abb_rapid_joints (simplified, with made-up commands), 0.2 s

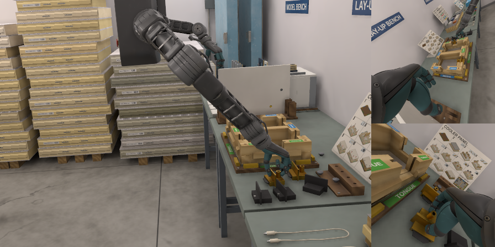R joints 35 71 -83 89 13 -20 77, 456 -448 41, 0 0 -100, 100 -2 0, 30, tips 15 20 124, 24 65 126, 6 65 125, -10 40 61. L joints 66 95 -77 125 102 -45 -27, 412 334 344, 0 0 -100, -64 77 0, 53, tips 15 -13 124, 23 -80 125, 6 -81 126, -10 -40 66. Torso joints 547. Base. Camera -64 -1671 657, 14 94 -30, 98 -16 -6
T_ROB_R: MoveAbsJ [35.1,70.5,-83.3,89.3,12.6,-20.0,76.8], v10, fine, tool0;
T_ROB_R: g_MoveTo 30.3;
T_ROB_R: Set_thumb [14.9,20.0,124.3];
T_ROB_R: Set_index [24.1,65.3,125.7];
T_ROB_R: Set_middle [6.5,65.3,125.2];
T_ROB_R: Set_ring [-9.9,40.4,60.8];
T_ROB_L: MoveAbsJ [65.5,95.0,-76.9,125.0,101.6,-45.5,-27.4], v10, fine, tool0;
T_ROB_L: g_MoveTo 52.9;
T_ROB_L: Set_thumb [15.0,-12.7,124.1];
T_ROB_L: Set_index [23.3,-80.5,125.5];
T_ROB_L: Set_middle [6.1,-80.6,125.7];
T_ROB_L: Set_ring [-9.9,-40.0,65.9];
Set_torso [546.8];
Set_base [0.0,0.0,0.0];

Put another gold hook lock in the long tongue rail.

T_ROB_R: MoveAbsJ [35.6,70.9,-83.5,89.6,13.4,-20.1,76.2], v20, fine, tool0;
T_ROB_R: g_MoveTo 15.6;
T_ROB_R: Set_thumb [15.9,33.4,121.5];
T_ROB_R: Set_index [22.8,58.0,123.7];
T_ROB_R: Set_middle [6.4,59.6,123.4];
T_ROB_R: Set_ring [-9.9,40.4,58.7];
T_ROB_L: g_MoveTo 52.4;
T_ROB_L: Set_thumb [15.2,-12.3,124.1];
T_ROB_L: Set_index [23.3,-80.3,125.5];
T_ROB_L: Set_middle [6.2,-80.4,125.7];
T_ROB_L: Set_ring [-9.9,-40.0,66.0];
Set_base [0.1,-0.1,0.0];
